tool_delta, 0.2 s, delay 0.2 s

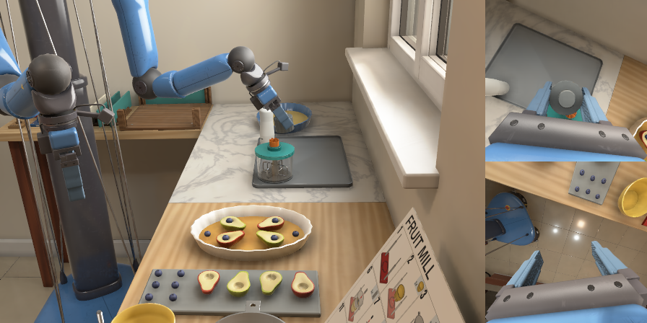R -361 438 938, 2 100 -1, 38 -2 -92, 94. L 99 500 1447, 53 84 8, 16 0 -99, 54. Base. Camera 671, -2 40 92, 100 5 0

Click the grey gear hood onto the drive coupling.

R500500500 L465522484498501503490 B500500500
